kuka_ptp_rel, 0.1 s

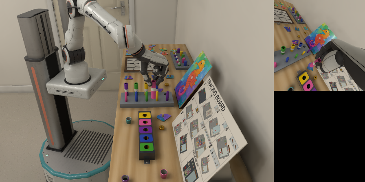R joints 38 24 79 14 91 -121, 611 -240 206, 4 3 -100, 68 73 5, 11, tips 21 50 176, 34 82 178, 9 83 178, -14 61 80, -31 59 73. Torso joints 435. Base. Camera 833 -1225 766, -25 82 -52, 96 28 -2

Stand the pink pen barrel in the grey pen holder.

PTP_REL {A1 1.83, A2 2.11, A3 -2.47, A4 -0.85, A5 1.65, A6 -2.00}
GRIP(0.0)
